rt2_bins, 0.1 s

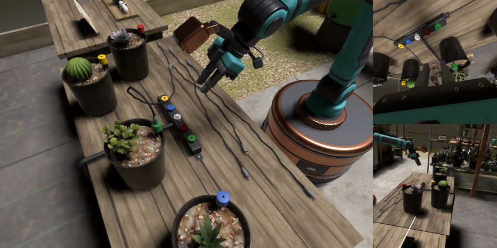R 880 37 254, 57 -13 -81, 21 98 -1, 28. Camera 1134 459 685, -27 -57 -78, -90 44 -1

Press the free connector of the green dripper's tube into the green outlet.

0 118 111 125 129 141 143 191
